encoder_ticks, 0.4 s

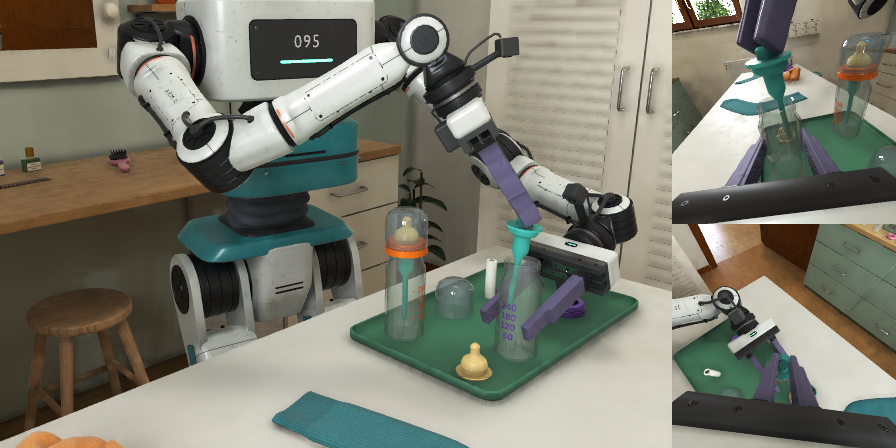R joints 65 3 -49 81 -131 87 8, 579 87 1008, 36 42 -83, 76 -64 0, 19. L joints 41 22 -32 55 -76 72 -86, 581 65 861, 12 -92 -37, -99 -13 0, 57. Torso joints 375. Base. Camera 1174 -562 1248, -82 49 -29, 52 86 -1
2791,2080,1488,2971,562,3040,2138,19,2519,2298,1684,2674,1185,2865,1065,57,375,0,0,2048

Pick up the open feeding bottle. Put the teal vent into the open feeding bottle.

2739,2089,1474,2972,531,2998,2124,14,2519,2298,1684,2676,1185,2865,1067,49,374,0,0,2048
